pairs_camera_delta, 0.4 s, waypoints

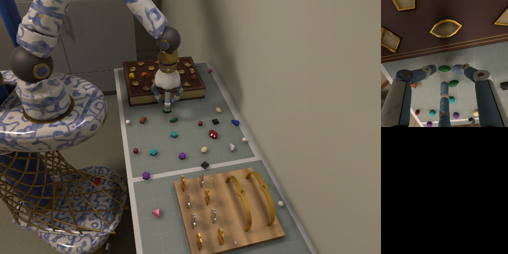R -86 -89 1008, -8 69 72, 90 36 -25, 38, tips 0 -27 147, 23 13 147, -23 13 147. Base. Camera 711, 7 -69 -72

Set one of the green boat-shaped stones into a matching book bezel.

position x=+0 y=+6 z=+5 rotation rx=+0.1 ry=+0.6 rz=-0.1 grip=+1 thumb thumb_x=+0 thumb_y=+1 thumb_z=+0 index index_x=+0 index_y=+0 index_z=+0 middle middle_x=+0 middle_y=+0 middle_z=+0 | base forward=+0 left=+0 turn_left=+0.0
